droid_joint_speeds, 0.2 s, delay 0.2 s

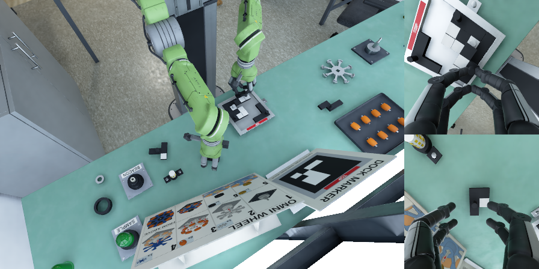R joints 3 -5 44 52 145 110 3, 504 -217 853, 0 0 -100, -76 65 0, 58, tips 18 -37 147, 18 37 147, -18 37 147, -18 -37 147. L joints -36 -29 36 91 40 -120 109, 315 31 859, 2 1 -100, -85 -53 -2, 7, tips 18 11 146, 18 -12 146, -18 -6 143, -18 6 143. Torso joints 829. Base. Camera 741 -349 1589, -40 17 -90, 48 88 -5

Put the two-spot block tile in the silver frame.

[0.00, 0.00, 0.00, 0.00, 0.00, 0.00, 0.00, 0.54, 0.000, 0.000, 0.000, 0.000, 0.000, 0.000, 0.000, 0.000, 0.000, 0.000, 0.000, 0.000, 0.07, -0.05, -0.03, 0.05, -0.03, 0.09, -0.02, 1.00, 0.000, 0.009, 0.005, 0.000, -0.005, 0.005, 0.000, 0.000, 0.000, 0.000, 0.000, 0.000, 0.000, 0.000, 0.000, 0.00]
